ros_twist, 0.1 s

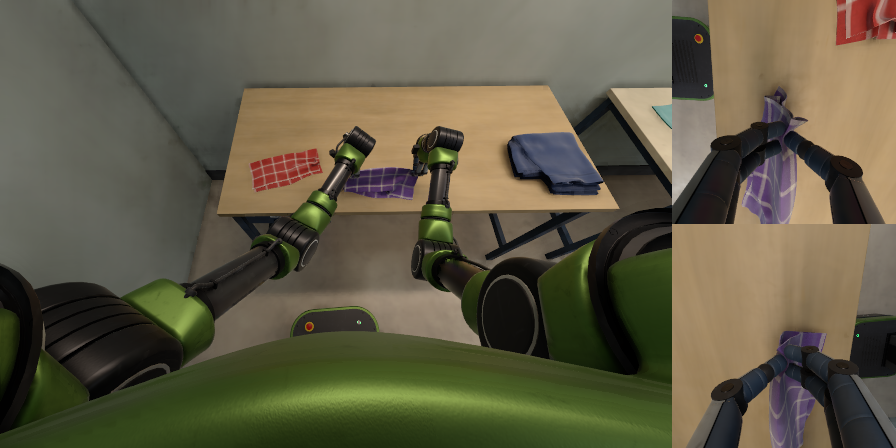R 644 -352 917, 1 0 -100, -100 0 -1, 0, tips 0 -6 146, 12 9 146, -12 7 147. L 657 -112 914, 1 0 -100, 100 -3 1, 0, tips 0 9 145, 12 -7 146, -12 -8 146. Base. Camera 96 -7 1660, 42 -3 -91, -8 -100 0

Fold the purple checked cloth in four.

right_twist: {linear: {x: -0.073, y: 0.007, z: 0.103}, angular: {x: 0.00, y: -0.06, z: 0.00}}
right_gripper: {position: 0.000}
right_thumb: {thumb_x: 0.000, thumb_y: 0.000, thumb_z: 0.000}
right_index: {index_x: 0.000, index_y: 0.000, index_z: 0.000}
right_middle: {middle_x: 0.000, middle_y: 0.000, middle_z: 0.000}
left_twist: {linear: {x: -0.076, y: 0.004, z: 0.100}, angular: {x: -0.01, y: -0.06, z: -0.01}}
left_gripper: {position: 0.000}
left_thumb: {thumb_x: 0.000, thumb_y: 0.000, thumb_z: 0.000}
left_index: {index_x: 0.000, index_y: 0.000, index_z: 0.000}
left_middle: {middle_x: 0.000, middle_y: 0.000, middle_z: 0.000}
cmd_vel: {linear: {x: 0.000, y: 0.000}, angular: {z: 0.00}}
